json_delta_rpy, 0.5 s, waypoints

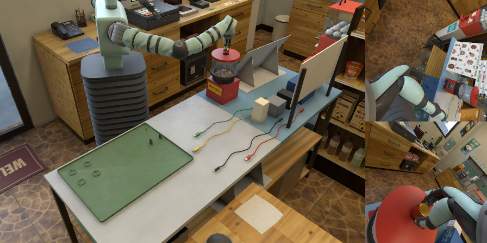R 600 -236 319, 0 0 -100, 52 86 0, 32, tips 13 17 104, 20 62 105, 5 62 106. L 299 300 374, 36 -93 -8, -39 -23 89, 81, tips 13 10 103, 18 -89 104, 3 -90 105. Base. Camera -16 -1743 1063, 19 77 -62, 97 -23 1

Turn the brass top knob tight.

{"right": {"position": {"x": -0.1, "y": 2.1, "z": 0.7}, "rotation": {"roll": 0.1, "pitch": 0.2, "yaw": 17.9}, "grip": 0.28, "thumb": {"thumb_x": 0.3, "thumb_y": 1.5, "thumb_z": 0.2}, "index": {"index_x": 0.0, "index_y": -8.9, "index_z": 0.0}, "middle": {"middle_x": 0.0, "middle_y": -4.5, "middle_z": -0.7}}, "left": {"position": {"x": 0.3, "y": 1.1, "z": -0.4}, "middle": {"middle_x": 0.0, "middle_y": 0.1, "middle_z": 0.0}}}
